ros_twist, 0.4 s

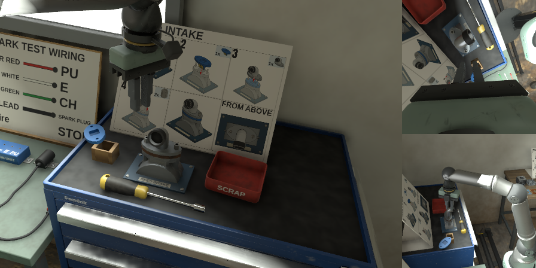R 457 -227 181, 2 2 -100, -88 47 0, 17. Camera -94 -447 522, 81 13 -57, 23 -97 11

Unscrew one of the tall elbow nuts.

twist: {linear: {x: 0.006, y: -0.035, z: -0.027}, angular: {x: -0.05, y: 0.05, z: -0.30}}
gripper: {position: 0.017}
